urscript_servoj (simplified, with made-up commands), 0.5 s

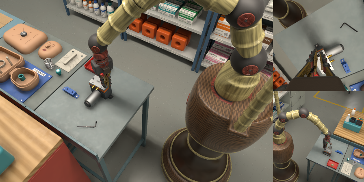R joints -13 24 34 82 0 39 -132, 620 139 115, 0 0 -100, 57 82 0, 8. Torso joints 290. Base. Camera 198 716 1017, 23 -54 -81, -92 -39 -1
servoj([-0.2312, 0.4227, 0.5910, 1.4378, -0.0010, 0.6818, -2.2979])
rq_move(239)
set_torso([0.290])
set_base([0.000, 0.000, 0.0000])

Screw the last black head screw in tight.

servoj([-0.2332, 0.4385, 0.5827, 1.4189, -0.0003, 0.6952, -1.1475])
rq_move(244)
set_base([0.000, 0.000, -0.0001])
